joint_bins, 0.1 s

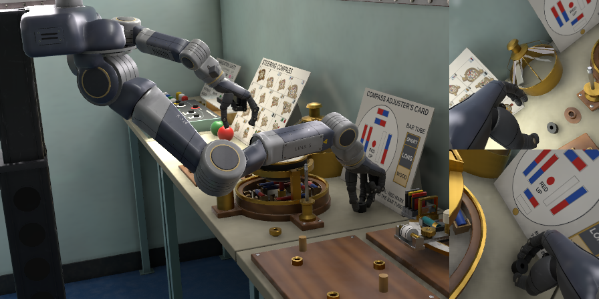R joints 35 55 -57 56 58 -58 -25, 652 -223 20, 0 0 -100, 86 52 0, 24, tips 15 26 124, 24 64 125, 6 65 125, -10 40 66, -22 39 60. L joints 59 95 -99 115 57 -60 66, 486 208 153, 0 0 -100, -100 1 0, 61, tips 15 -9 124, 24 -84 125, 6 -84 126, -10 -40 66, -21 -39 60. Torso joints 613. Base. Camera -53 -1599 588, 25 93 -26, 96 -28 -6

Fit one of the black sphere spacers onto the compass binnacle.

130 129 128 133 127 124 131 18 128 128 128 128 128 128 128 128 128 128 128 128 128 128 128 128 128 128 128 128 128 128 161 128 128 128 128 128 128 128 128 128 128 128 128 128 128 128 128 128 128 128
